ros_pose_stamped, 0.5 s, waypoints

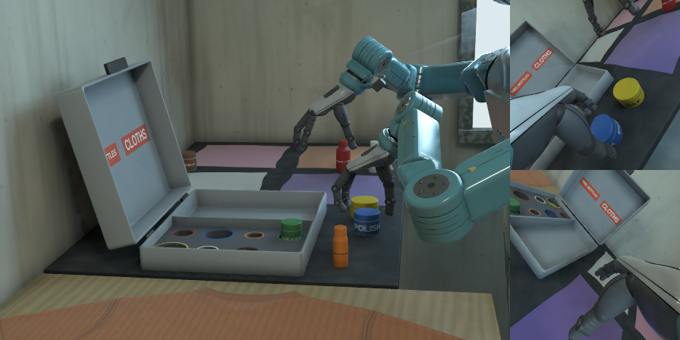R 494 -279 124, 0 0 -100, 100 0 0, 96, tips 15 -12 123, 21 106 124, 4 106 125. L 443 -36 54, 0 0 -100, -88 47 0, 75, tips 15 -1 125, 21 -92 126, 4 -92 125. Base. Camera 691 1488 540, -2 -97 -25, -100 3 -3
right_pose: {position: {x: 0.4937, y: -0.2792, z: 0.1239}, orientation: {x: 0.707, y: 0.707, z: 0.001, w: 0.001}}
right_gripper: {position: 0.0960}
right_thumb: {thumb_x: 0.0150, thumb_y: -0.0120, thumb_z: 0.1231}
right_index: {index_x: 0.0212, index_y: 0.1056, index_z: 0.1243}
right_middle: {middle_x: 0.0040, middle_y: 0.1063, middle_z: 0.1253}
left_pose: {position: {x: 0.4427, y: -0.0364, z: 0.0536}, orientation: {x: 0.515, y: -0.857, z: 0.002, w: 0.001}}
left_gripper: {position: 0.0755}
left_thumb: {thumb_x: 0.0148, thumb_y: -0.0013, thumb_z: 0.1246}
left_index: {index_x: 0.0210, index_y: -0.0918, index_z: 0.1258}
left_middle: {middle_x: 0.0037, middle_y: -0.0918, middle_z: 0.1253}
base: {forward: 0.0000, left: 0.0000, turn_left: 0.000}

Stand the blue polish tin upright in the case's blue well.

right_pose: {position: {x: 0.4937, y: -0.2793, z: 0.1238}, orientation: {x: 0.707, y: 0.707, z: 0.001, w: 0.001}}
left_pose: {position: {x: 0.4427, y: -0.0365, z: 0.0416}, orientation: {x: 0.514, y: -0.858, z: 0.002, w: 0.002}}
left_gripper: {position: 0.0707}
left_thumb: {thumb_x: 0.0148, thumb_y: -0.0053, thumb_z: 0.1246}
left_index: {index_x: 0.0210, index_y: -0.0888, index_z: 0.1258}
left_middle: {middle_x: 0.0037, middle_y: -0.0868, middle_z: 0.1253}
